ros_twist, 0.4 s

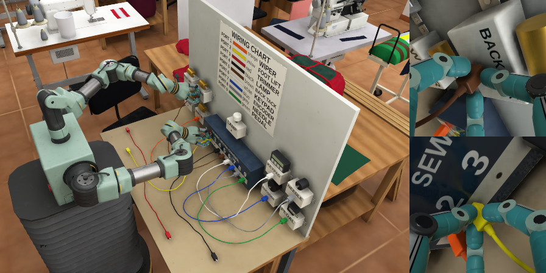R 681 19 79, 82 -5 -57, -57 -7 -82, 9, tips 0 -9 147, 12 7 143, -14 4 143. L 717 191 228, 81 0 -58, 58 8 81, 20, tips 0 12 144, 23 -3 142, -14 -12 140. Base. Camera -11 -1082 1287, 39 63 -68, 86 -51 2

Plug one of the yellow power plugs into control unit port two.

right_twist: {linear: {x: -0.001, y: 0.000, z: 0.001}, angular: {x: 0.00, y: 0.00, z: 0.00}}
right_gripper: {position: 0.007}
right_thumb: {thumb_x: 0.000, thumb_y: -0.019, thumb_z: 0.006}
right_index: {index_x: 0.000, index_y: 0.000, index_z: 0.000}
right_middle: {middle_x: 0.000, middle_y: 0.000, middle_z: 0.000}
left_twist: {linear: {x: -0.001, y: 0.000, z: 0.001}, angular: {x: 0.00, y: 0.00, z: 0.00}}
left_gripper: {position: 0.037}
left_thumb: {thumb_x: 0.000, thumb_y: 0.007, thumb_z: 0.011}
left_index: {index_x: -0.005, index_y: 0.001, index_z: 0.003}
left_middle: {middle_x: -0.007, middle_y: -0.005, middle_z: 0.001}
cmd_vel: {linear: {x: -0.001, y: 0.000}, angular: {z: 0.002}}
